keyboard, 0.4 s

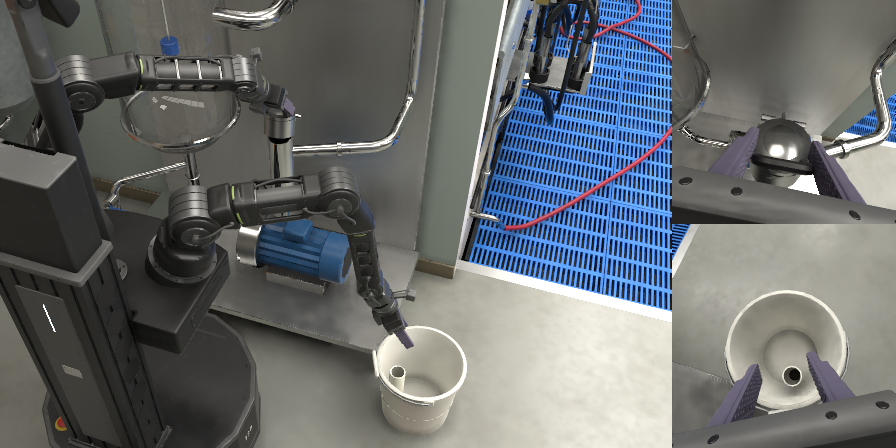R 203 1560 1185, 42 91 7, 17 0 -99, 58. L -143 1022 1491, 24 75 62, 94 -1 -35, 64. Camera 1947, 0 69 72, 100 -1 0

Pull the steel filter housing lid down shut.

L> a2 f11 s7 x10
